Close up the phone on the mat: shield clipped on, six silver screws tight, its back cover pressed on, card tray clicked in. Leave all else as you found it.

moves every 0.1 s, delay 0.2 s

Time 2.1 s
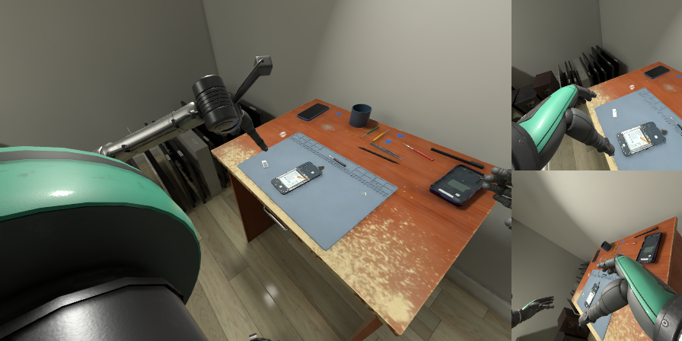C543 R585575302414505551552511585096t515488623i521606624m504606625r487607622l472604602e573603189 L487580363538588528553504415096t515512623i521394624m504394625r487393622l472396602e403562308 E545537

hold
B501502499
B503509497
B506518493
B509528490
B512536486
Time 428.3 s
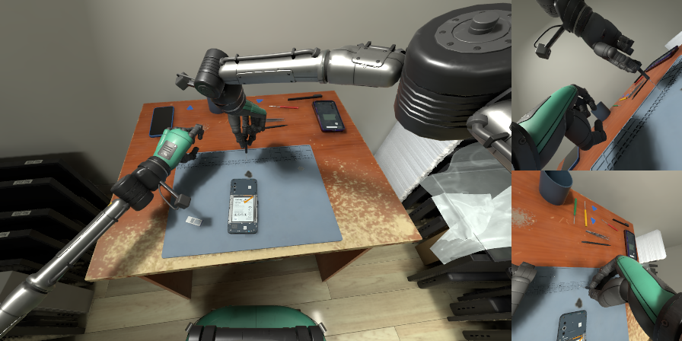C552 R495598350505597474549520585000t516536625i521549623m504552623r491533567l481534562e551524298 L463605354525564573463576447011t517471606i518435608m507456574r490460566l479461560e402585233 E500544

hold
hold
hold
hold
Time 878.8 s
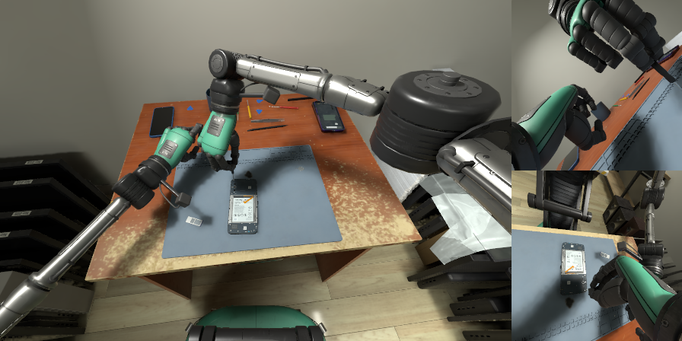C552 R487599332517598510449517416000t516537624i521550622m504548619r491533567l481534562e551537298 L463605356525564573463576446010t517471607i518435608m507456574r490459565l479460559e403586234 E500544

hold
hold
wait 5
R500501500500504500500
R500501500500508500500e507497501
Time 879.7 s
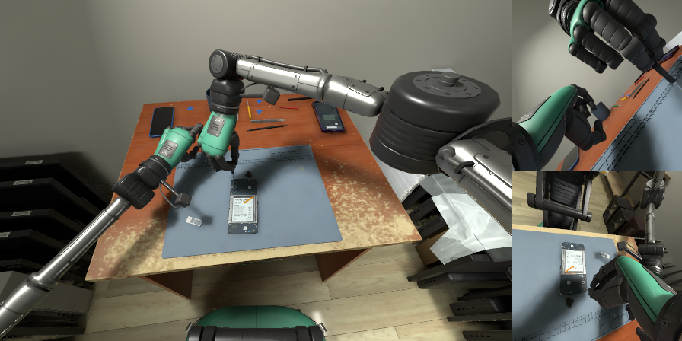C552 R487599332517598510449517416000t516537624i521550622m504548619r491533567l481534562e551537298 L463605356525564573463576446010t517471607i518435608m507456574r490459565l479460559e403586234 E500544

R500500500500511500500
R500500500500514500500
R500500500500515500500
R500500500500516500500
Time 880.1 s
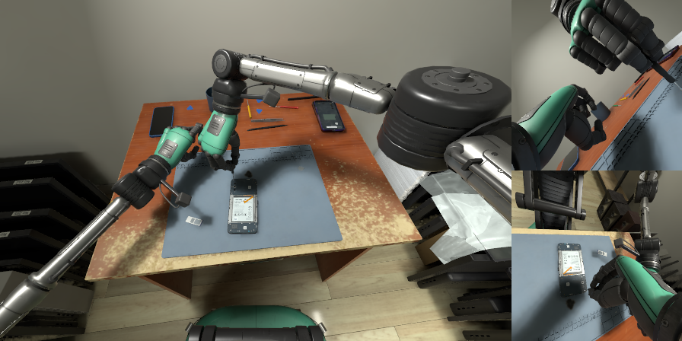C552 R487599332518598507437517424000t516537624i521550622m504548619r491533567l481534562e554536298 L463605355525564573463576446010t517471607i518435608m507456574r490459565l479460559e403586234 E500544

R500500500500516500500
R499500500500516500500
R499500500500515500500
R499500500500515501500
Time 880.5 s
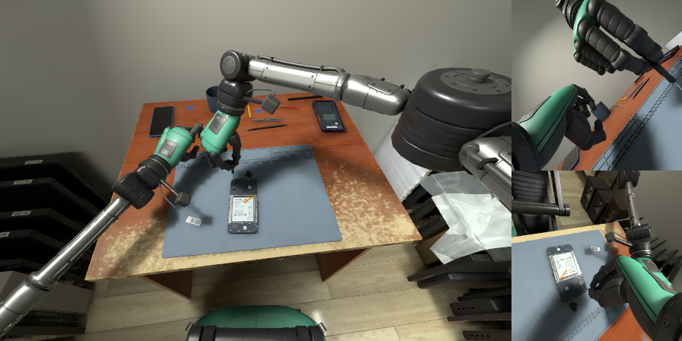C552 R487599331520598503420518442000t516537624i521550622m504548619r491533567l481534562e559536298 L463605355525564573463576446010t517471607i518435608m507456574r490459565l479460559e403586234 E500544

R500500500500515501500e513497499
R500500500500516500500
R500500501500516500500
R500500500500515500500
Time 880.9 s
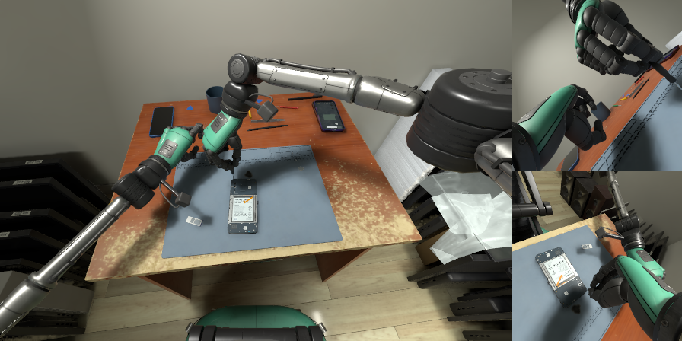C552 R487599331519598499411517458000t516537624i521550622m504548619r491533567l481534562e564536297 L463605356525564573463576446010t517471607i518435608m507456574r490459565l479460559e403585234 E500544

R500500500500513500500
R500500500500510500500
R500500501500506500500
hold
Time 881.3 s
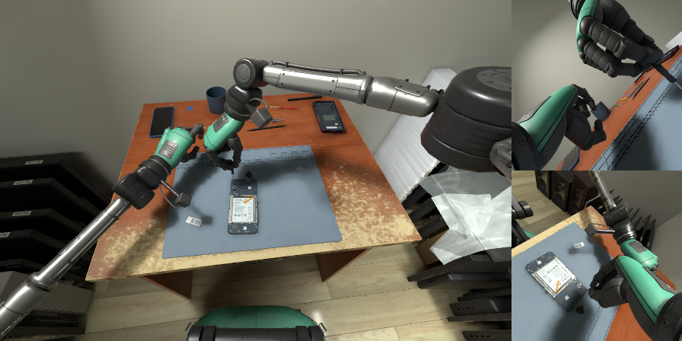C552 R487599331519598496405517475000t516537624i521550622m504548619r491533567l481534562e568536297 L463605356525564573463576446010t517471607i518435608m507456574r490459565l479460559e403586234 E500544

hold
hold
R500500500500504500500
R500500500500508500500
R500500501500513500500
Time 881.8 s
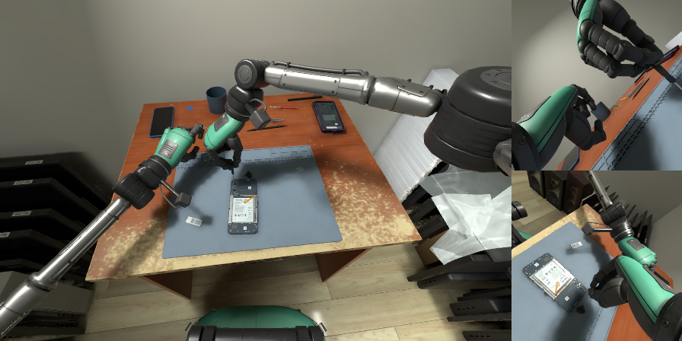C552 R486599331519598495404517477000t516537624i521550622m504548619r491533567l481534562e568535297 L463605356525564573463576446010t517471607i518435608m507456574r490459565l479460559e403586234 E500544

R500500501500516500500e509493499
R500500501500518500500
R500500500500518500500
R500500500500518500500
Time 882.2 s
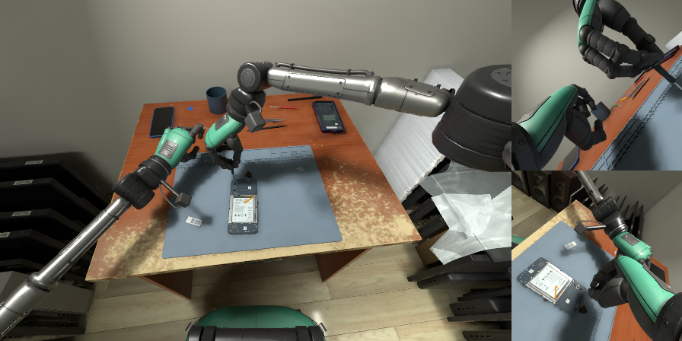C552 R486599332518598491402517496000t516537624i521550622m504548619r491533567l481534562e572533297 L463605356525564573463576446010t517471607i518435608m507456574r490459565l479460559e403586234 E500544

R500500501500517500500
R500500501500515500500
R500500500500512500500
hold
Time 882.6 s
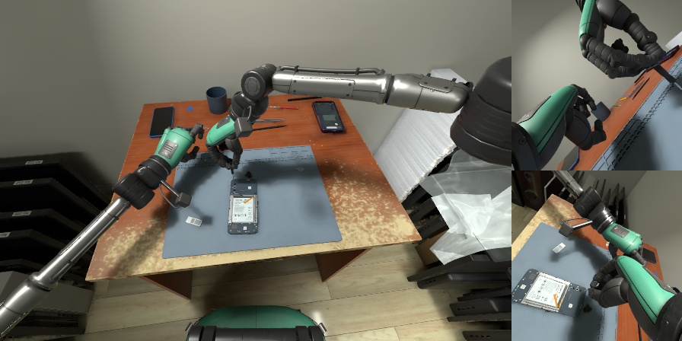C552 R486600332515598487404518522000t516537624i521550622m504548619r491533567l481534562e575531296 L463605356525564573463576446010t517471607i518435608m507456574r490459565l479460559e403586234 E500544

R500500500501502500500
hold
R500500500500500500500
hold
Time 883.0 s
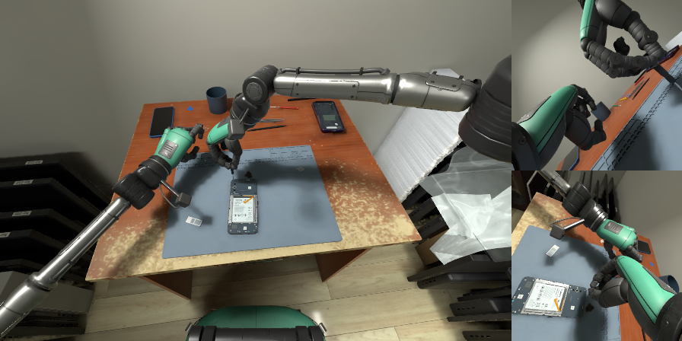C552 R486600332514598487406517528000t516537624i521550622m504548619r491533567l481534562e575530296 L463605356525564573463576446010t517471607i518435608m507456574r490459565l479460559e403586234 E500544

hold
R500500500500504500500e501494500
R501500500500509500500
R501500500500513500500
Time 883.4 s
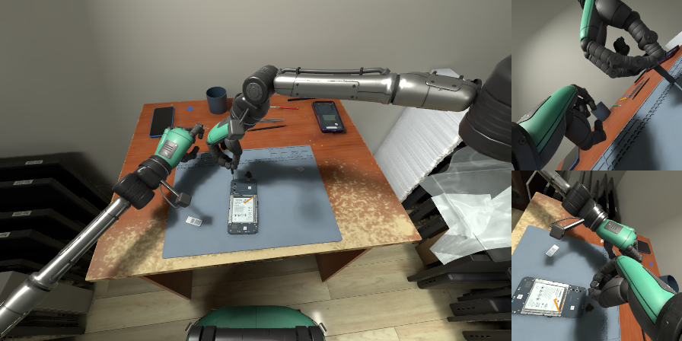C552 R486600332514598486406517528000t516537624i521550622m504548619r491533567l481534562e575530296 L463605356525564573463576446010t517471607i518435608m507456574r490459565l479460559e403586234 E500544

R501500501500516500500
R500500501500518500500
R500500501500518500500
R500500500500518500500
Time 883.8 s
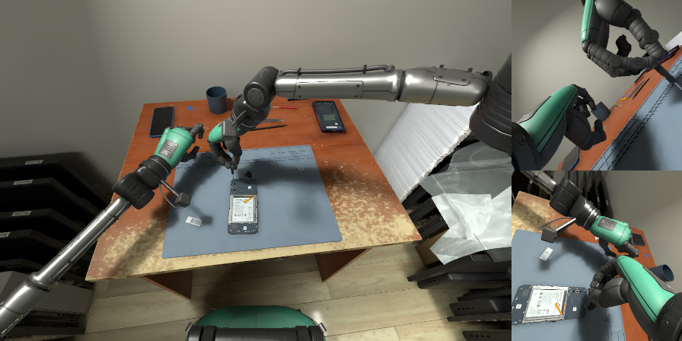C552 R486599332511598483414517548000t516537624i521550622m504548619r491533567l481534562e577527296 L463605356525564573463576446010t517471607i518435608m507456574r490459565l479460559e403586234 E500544

R501500500500517500500
R501500500500515500500e499490500
R500500500500512500500
hold
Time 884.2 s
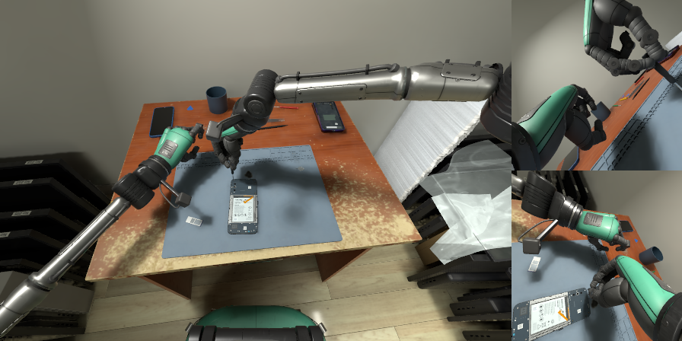C552 R486599332507598482426517565000t516537624i521550622m504548619r491533567l481534562e577524296 L463605356525564573463576446010t517471607i518435608m507456574r490459565l479460559e403586234 E500544

R500500500
R500500500500500499500
hold
hold
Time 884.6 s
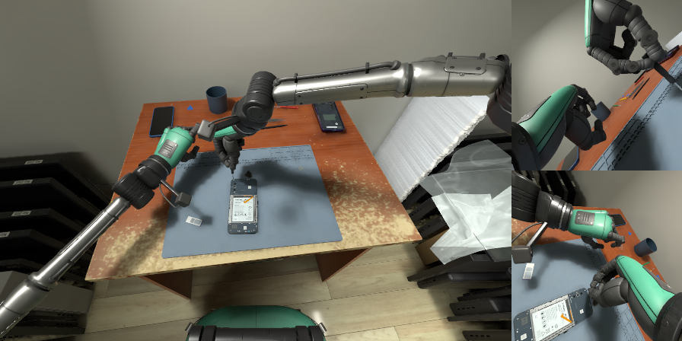C552 R486599332505598481432517571000t516537624i521550622m504548619r491533567l481534562e576522296 L463605355525564573463576446010t517471607i518435608m507456574r490459565l479460559e403586234 E500544

hold
R501500500500504500500
R501500500500509500500
R501500500500514500500
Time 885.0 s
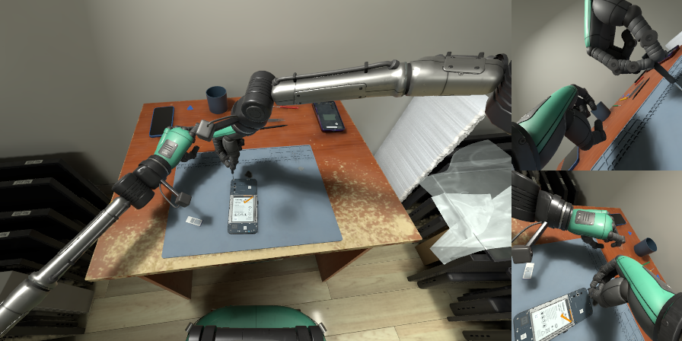C552 R486599332506598481433518572000t516537624i521550622m504548619r491533567l481534562e576522296 L463605355525564573463576446010t517471607i518435608m507456574r490459565l479460559e403586234 E500544

R500500500500516500500
R500500500500518500500
R501500500500518500500
R501500500500518500500
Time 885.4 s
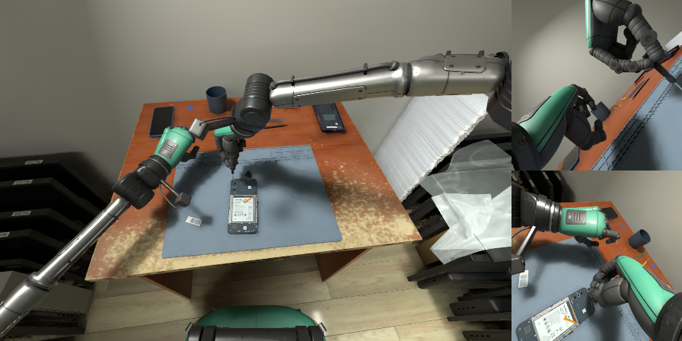C552 R486599332502598480447518583000t516537624i521550622m504548619r491533567l481534562e575521296 L463605355525564573463576446010t517471607i518435608m507456574r490459565l479460559e403586234 E500544

R501500501500517500500
R500500500500515500500e494496501
R500500500500512500500
hold
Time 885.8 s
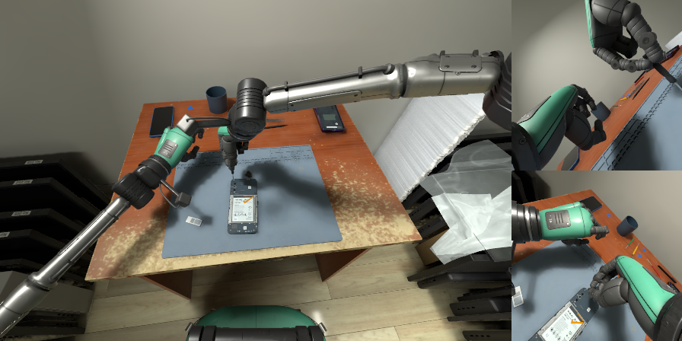C552 R486599332497598480469518593000t516537624i521550622m504548619r491533567l481534562e573521296 L463605355525564573463576446010t517471607i518435608m507456574r490459565l479460559e403586234 E500544

hold
hold
hold
hold
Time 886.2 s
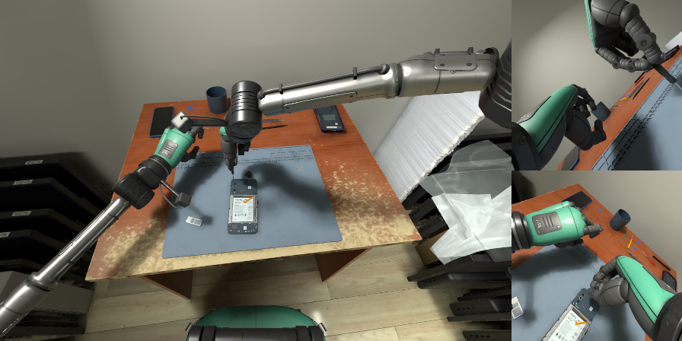C552 R486599332495598481477518596000t516537624i521550622m504548619r491533567l481534562e573520296 L463605356525564573463576446010t517471607i518435608m507456574r490459565l479460559e403586234 E500544

R500499499500501500500
R500498499501502501500
R500497499501498501500
R500497500500492500500
R500497500500482500500
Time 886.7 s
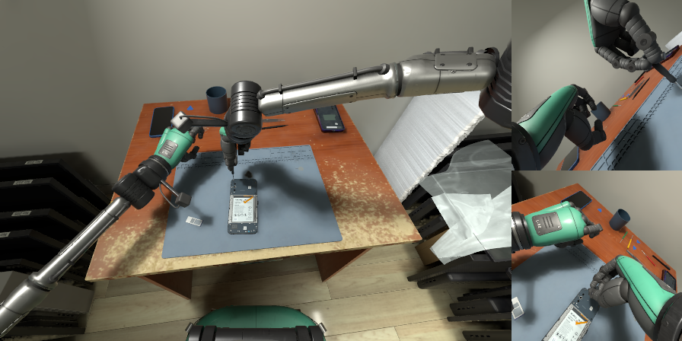C552 R486599332494598481478517596000t516537624i521550622m504548619r491533567l481534562e573520296 L463605356525564573463576446010t517471607i518435608m507456574r490459565l479460559e403586234 E500544

R500499500500472500500
R500500499500462500500
R499500499500455500500e506508499
R499499499500451501500
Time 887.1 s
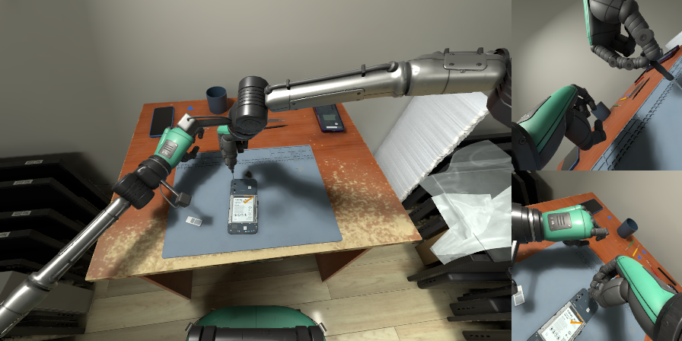C552 R486599332502598480445518581000t516537624i521550622m504548619r491533567l481534562e576522296 L463605356525564573463576446010t517471607i518435608m507456574r490459565l479460559e403586234 E500544

R499499499500450501500
R500500499500448500500
R500500498500446500500
R500500498500445501500e473518505
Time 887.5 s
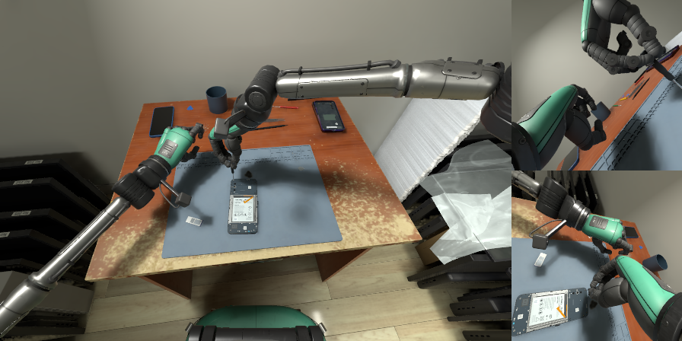C552 R486598332512598484409517537000t516537624i521550622m504548619r491533567l481534562e575529296 L463605355525564573463576446010t517471607i518435608m507456574r490459565l479460559e403586234 E500544

R500500498500445501500
R500500498501445501500
R501500498501444500500
R501500498501444500500e455500501
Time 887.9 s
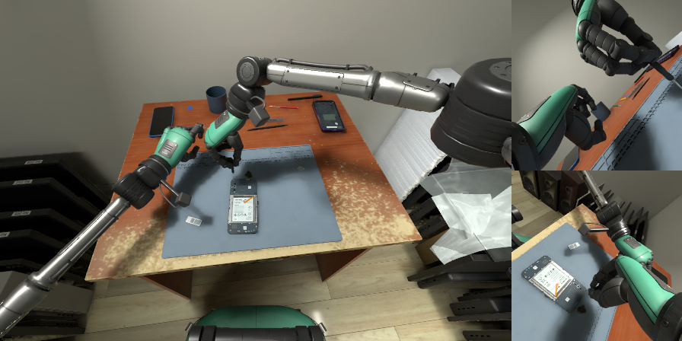C552 R487598332519598496408517464000t516537624i521550622m504548619r491533567l481534562e563535298 L463605355525564573463576446010t517471607i518435608m507456574r490459565l479460559e403586234 E500544

R501500499500445500500
R501500499500451500500
R502499500500459500500
R502500500501474500500
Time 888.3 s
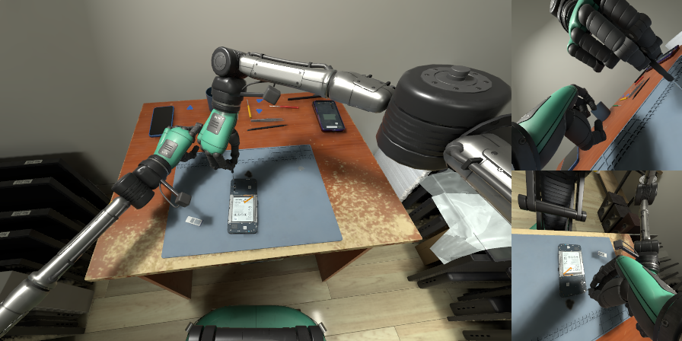C552 R487598332515598510458516411000t516537624i521550622m504548619r491533567l481534562e546536297 L463605355525564573463576446010t517471607i518435608m507456574r490459565l479460559e403586233 E500544

R501500501501490499500
R500501500501501499500
R500501500500506499500e502497500
R500501500500506500500
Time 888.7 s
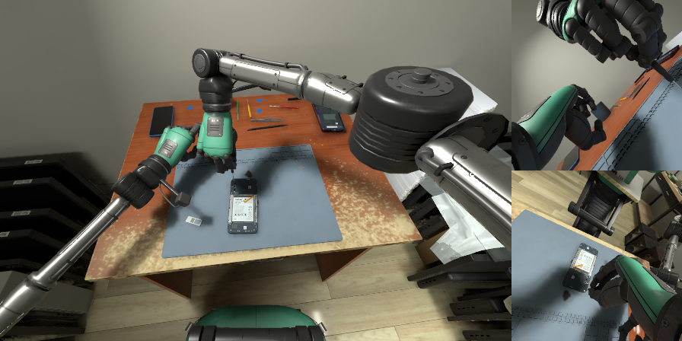C552 R487598332512598515486516402000t516537624i521550622m504548619r491533567l481534562e542535297 L463605355525564573463576446010t517471607i518435608m507456574r490459565l479460559e403586234 E500544

hold
hold
R500500500500502500500
R500500500500504500500
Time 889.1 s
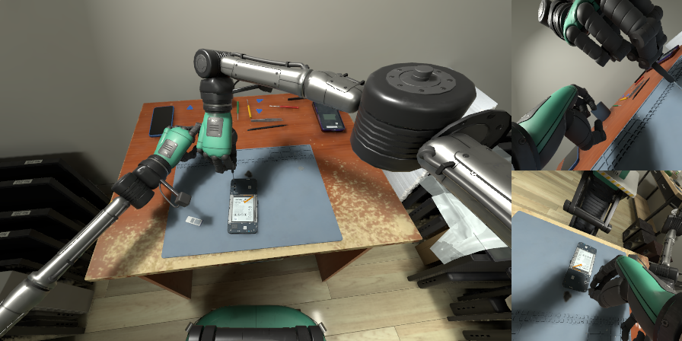C552 R487599332513598514481516403000t516537624i521550622m504548619r491533567l481534562e543535297 L463605355525564573463576446010t517471607i518435608m507456574r490459565l479460559e403586234 E500544

hold
hold
R500500500500502500500
R500500500500504500500
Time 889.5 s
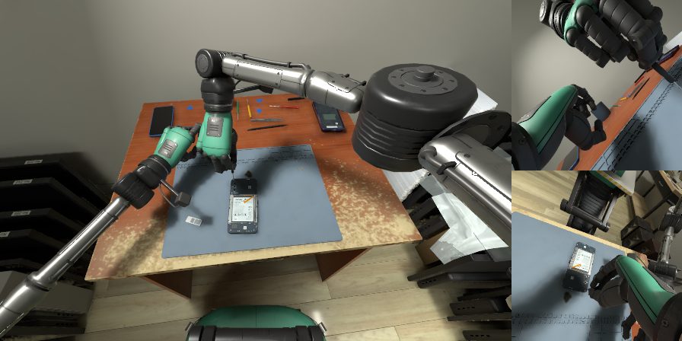C552 R487599332513598514477516404000t516537624i521550622m504548619r491533567l481534562e543535297 L463605355525564573463576446010t517471607i518435608m507456574r490459565l479460559e403586234 E500544

hold
hold
R500500499500502500500
R500499499500503500500
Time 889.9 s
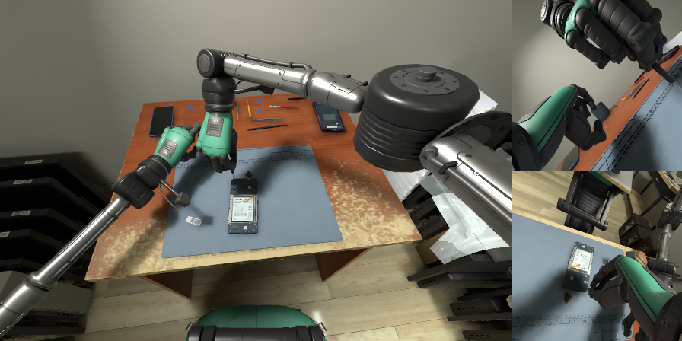C552 R487599332514598513474516405000t516537624i521550622m504548619r491533567l481534562e544535297 L463605355525564573463576446010t517471607i518435608m507456574r490459565l479460559e403586234 E500544

R500499500500503500500
hold
R500500500
hold
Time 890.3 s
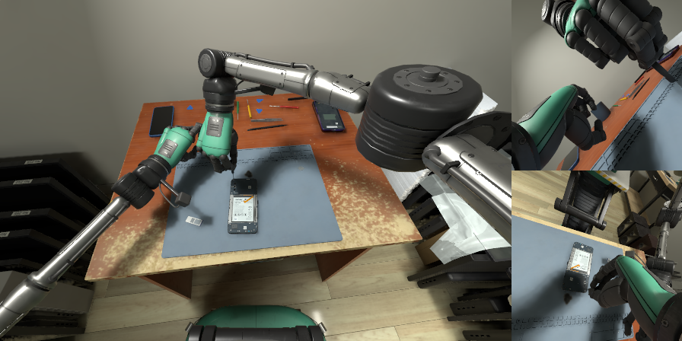C552 R487599332514598513470516406000t516537624i521550622m504548619r491533567l481534562e545535297 L463605355525564573463576446010t517471607i518435608m507456574r490459565l479460559e403586234 E500544

hold
R500500500500502500500
R500500500500503500500
R500499499500503500500
R500499499
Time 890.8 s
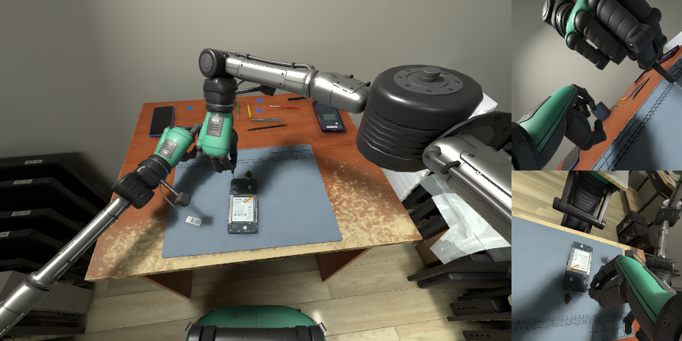C552 R487599332515598512468516407000t516537624i521550622m504548619r491533567l481534562e545535297 L463605355525564573463576446010t517471607i518435608m507456574r490459565l479460559e403586234 E500544

hold
hold
R500500500500502500500
R500500500500504500500
hold
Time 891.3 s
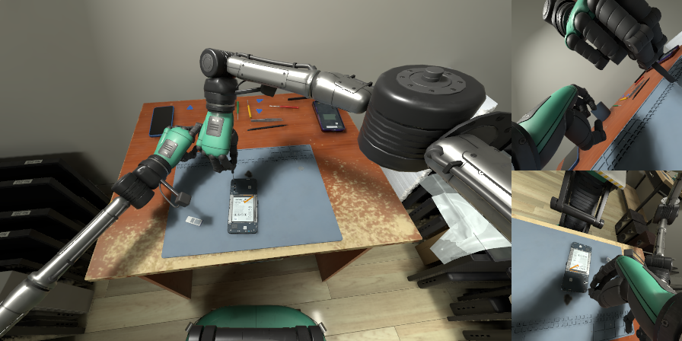C552 R487599332515598512467516407000t516537624i521550622m504548619r491533567l481534562e546535297 L463605355525564573463576446010t517471607i518435608m507456574r490459565l479460559e403586234 E500544

hold
hold
R500499500500502500500
R500499500500503500500
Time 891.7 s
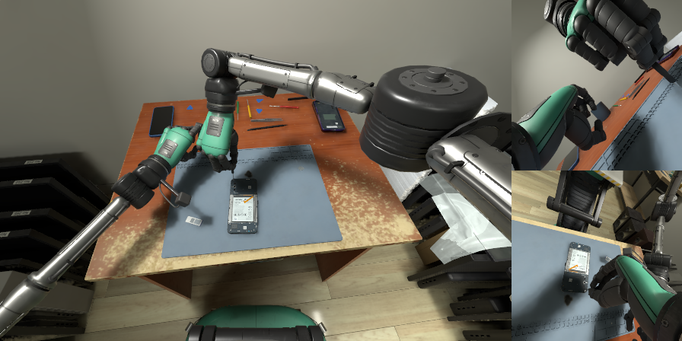C552 R487599332515598512464516408000t516537624i521550622m504548619r491533567l481534562e546536297 L463605355525564573463576446010t517471607i518435608m507456574r490459565l479460559e403586233 E500544

R500499500500503500500
hold
hold
R499500500500502500500
